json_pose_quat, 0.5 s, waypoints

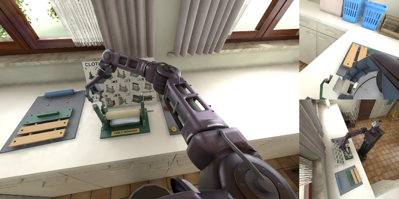R 545 16 198, -42 16 -89, 32 95 2, 20, tips 11 24 104, 20 56 105, 6 56 105, -9 36 47, -18 35 42. Base. Head -28 46. Camera 122 -40 562, 61 -32 -72, -47 -88 0
{"arm": {"position": [0.545, 0.016, 0.198], "rotation": [0.227, -0.158, -0.960, -0.046], "gripper": 0.020, "thumb": [0.011, 0.024, 0.104], "index": [0.020, 0.056, 0.105], "middle": [0.006, 0.056, 0.105], "ring": [-0.009, 0.036, 0.047], "little": [-0.018, 0.035, 0.042]}, "base": [0.000, 0.000, 0.000], "head": [-0.487, 0.803]}

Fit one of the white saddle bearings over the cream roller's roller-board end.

{"arm": {"position": [0.545, 0.016, 0.132], "rotation": [0.269, -0.156, -0.949, -0.055], "gripper": 0.006, "thumb": [0.012, 0.041, 0.098], "index": [0.019, 0.048, 0.103], "middle": [0.005, 0.047, 0.102], "ring": [-0.008, 0.035, 0.047]}, "head": [-0.484, 0.804]}
